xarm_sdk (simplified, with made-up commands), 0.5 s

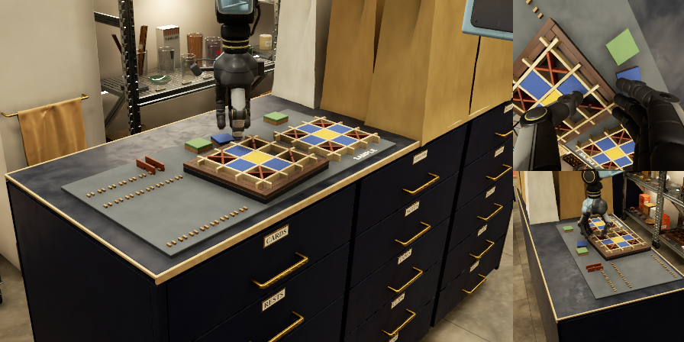R 749 32 85, -2 1 -100, 75 -66 -2, 54, tips 0 -39 175, 30 38 178, 0 38 178, -30 38 178. Base. Camera -117 997 574, 58 -70 -42, -76 -65 2
arm.set_servo_cartesian([748.9, 31.8, 84.9, -178.8, 0.3, 48.4])
arm.set_gripper_position(301)
arm.move_thumb(0.0, -39.4, 175.4)
arm.move_index(30.3, 38.0, 178.1)
arm.move_middle(0.0, 37.9, 178.4)
arm.move_ring(-30.3, 38.1, 178.4)
base.move(0.0, 0.0, 0.0)

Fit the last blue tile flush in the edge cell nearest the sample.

arm.set_servo_cartesian([826.2, 0.7, 66.1, -180.1, -0.3, 70.6])
arm.set_gripper_position(304)
arm.move_index(30.3, 38.8, 178.7)
arm.move_middle(0.0, 38.4, 178.7)
arm.move_ring(-30.3, 38.0, 178.5)
